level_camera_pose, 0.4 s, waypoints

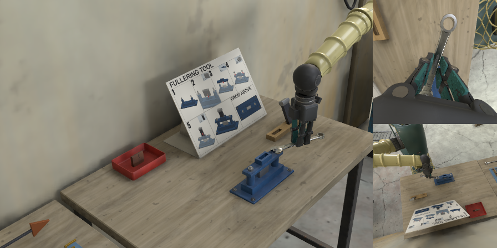R 346 881 1383, -1 100 1, 40 2 -92, 17. Base. Camera 988, -3 50 86, 100 5 0
R586720596499600501540502408017 B500500500

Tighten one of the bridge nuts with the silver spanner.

R589720583500600500497500400007
